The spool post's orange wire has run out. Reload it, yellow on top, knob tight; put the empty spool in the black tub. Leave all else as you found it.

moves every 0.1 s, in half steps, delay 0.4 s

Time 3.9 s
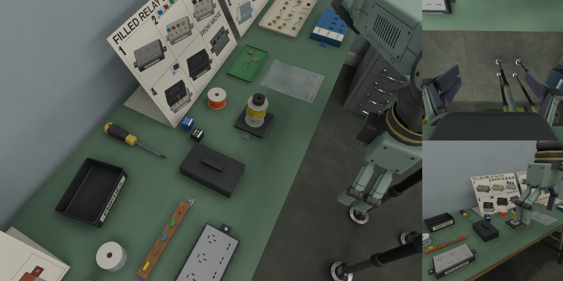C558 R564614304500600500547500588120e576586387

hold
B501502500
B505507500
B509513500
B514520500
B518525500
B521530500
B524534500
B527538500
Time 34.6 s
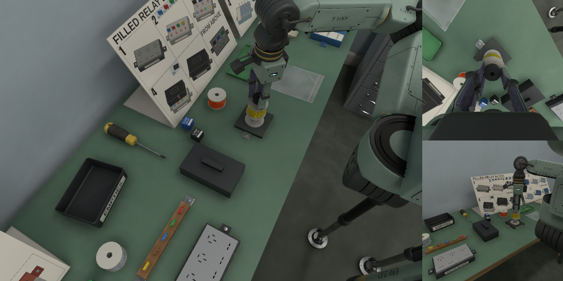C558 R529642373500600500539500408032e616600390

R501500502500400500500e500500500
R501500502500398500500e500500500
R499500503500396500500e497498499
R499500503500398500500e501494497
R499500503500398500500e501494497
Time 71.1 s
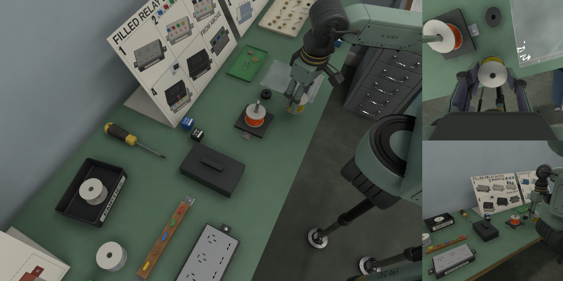C558 R558649379500600500571500570053e646608371

R406488479e408482556
R413504480e412498552
R439518486
R467522494
R487514498
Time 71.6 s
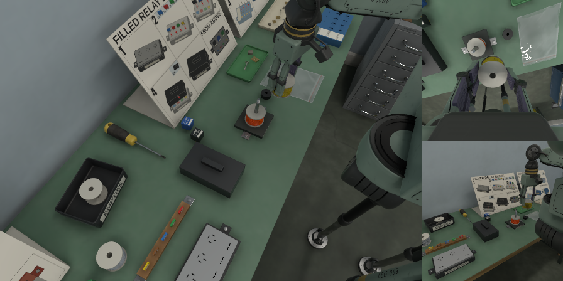C558 R541630376501600500571500570053e631591378

hold
hold
R501514502
R500526500
R500530500
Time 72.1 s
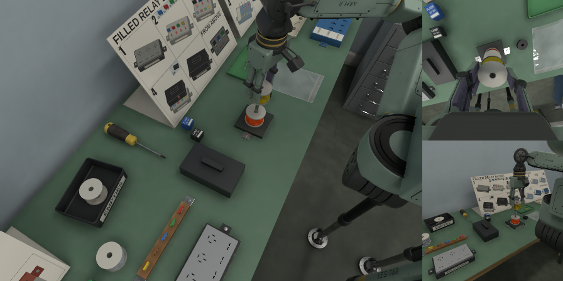C558 R530634373500600500571500570053e617591386

R500532500
R500540500
R500546500
R500540500e504510503
R500526500
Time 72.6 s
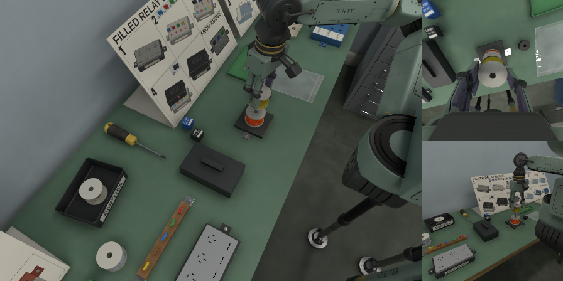C558 R530640373500600500571500570053e617593386

R500510500
hold
hold
R500500500
hold
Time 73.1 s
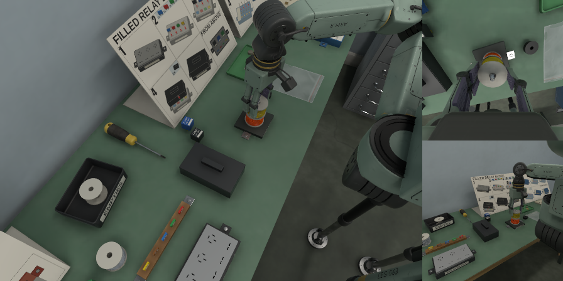C558 R530649373500600500571500570053e618597388

hold
hold
R500500500500500500510
hold
hold
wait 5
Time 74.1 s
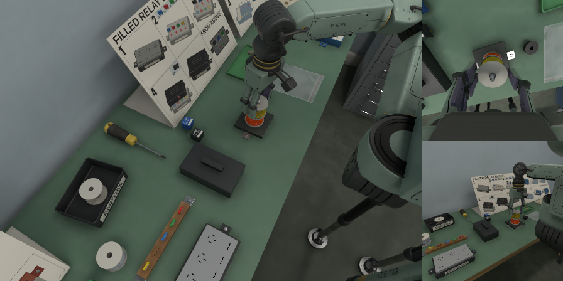C558 R530649373500600500571500570063e618597388

R500478500
R501454502500500500497
R505444509
R510448522500502500496
R521464550500504500500
R532484574500506500500e533510489
R537508582499506498500e534518490
R537530578500506500496
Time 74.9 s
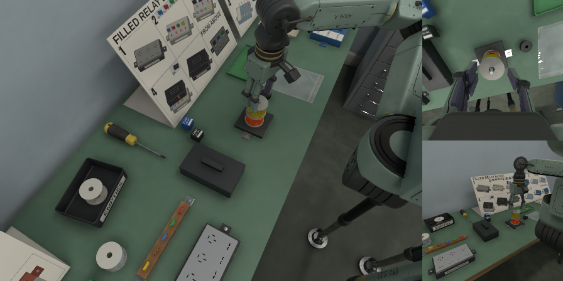C558 R530641374500600500571500570060e618594387

R527558560502506499500
R517576539502506499500
R508574518502504499500
R503556505
R500532500
